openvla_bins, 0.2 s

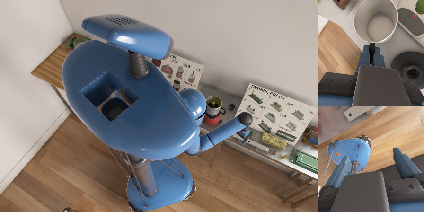R 474 188 1474, 6 53 84, 71 57 -41, 94. L -27 -106 1785, -33 10 94, 94 8 32, 11. Base. Camera 1549, -6 -53 -85

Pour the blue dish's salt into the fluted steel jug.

128 128 128 128 128 128 255 128 128 128 128 128 128 1 140 107 146
